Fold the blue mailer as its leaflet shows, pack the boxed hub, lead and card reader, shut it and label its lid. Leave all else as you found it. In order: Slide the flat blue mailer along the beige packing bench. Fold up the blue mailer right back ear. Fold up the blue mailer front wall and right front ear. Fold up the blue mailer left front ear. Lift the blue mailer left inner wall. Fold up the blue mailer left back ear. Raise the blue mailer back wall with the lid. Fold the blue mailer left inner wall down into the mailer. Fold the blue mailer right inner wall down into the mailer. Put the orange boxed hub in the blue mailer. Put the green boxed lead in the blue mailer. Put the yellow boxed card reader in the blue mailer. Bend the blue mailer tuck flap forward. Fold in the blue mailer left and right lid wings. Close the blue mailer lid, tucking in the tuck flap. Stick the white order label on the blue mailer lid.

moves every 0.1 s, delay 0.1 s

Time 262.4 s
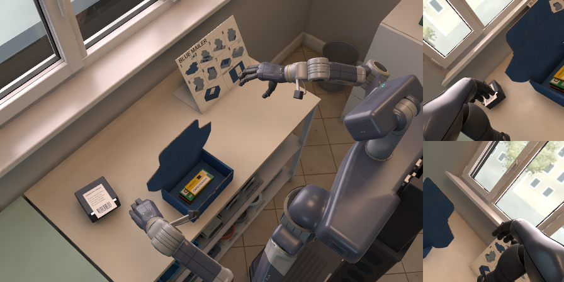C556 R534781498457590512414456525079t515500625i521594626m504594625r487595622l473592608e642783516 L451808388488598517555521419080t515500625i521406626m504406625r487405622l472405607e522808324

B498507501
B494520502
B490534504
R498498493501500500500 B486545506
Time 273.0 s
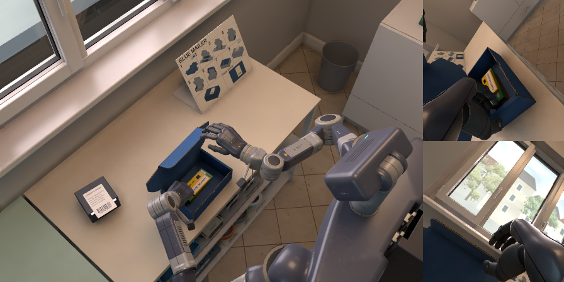C556 R496795455437565542446424536031t515524625i521569625m504570625r488570621l473572609e604799473 L471839419482597516440502420026t515473624i521433625m504433625r487432621l473430609e485805320

R519495521490499484500e515475515 L494479492502485490500
R518496521490499484500e515474514 L492481490502485490500t500501500r500499500
R518496520490500485500e513473512 L492482489502485490500
R517496520489500485500 L490483488501485489500m500499500l500499500
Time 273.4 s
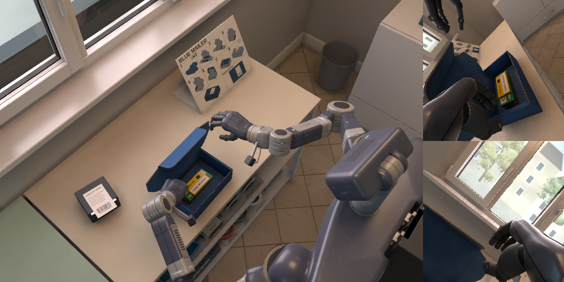C556 R505794464454583531430445545031t515524625i521569625m504570625r488570621l473572609e611788479 L469830415493598516460512409027t514474624i521432625m504432625r487431621l473430609e486806316

R512499522488499488500 L490484487501485489500
R505502524486498493500i500501500r500501500l500501500 L489484487502485490500i500499500
R498506526484498498500 L490484487502485490500
R492509528483499502500t500499500 L490484487502486490500t501501500r500499500
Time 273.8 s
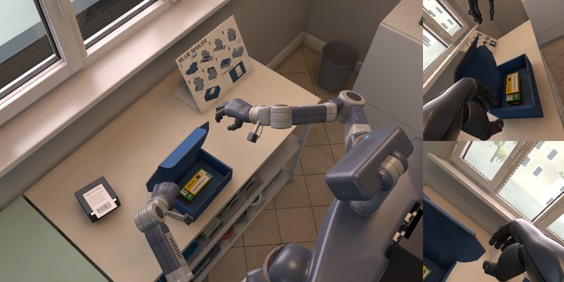C556 R509794472467593516423463552031t515524625i521570625m504570625r488570621l473572609e615783481 L465823410504598518482518403028t514474624i521432625m504431625r487431621l473429609e488806313

R490511529482499503500e505507497 L489484488501486490500e500497491
R489511529482498503500m500501500e501505498 L487484490501485489500m500499500l500499500e498496493
R488512528483498504500e496507498 L485484494502485489500t500501500e497496497
R487515524483499504500i500501500r500501500l500501500 L484485498502485490500i500499500
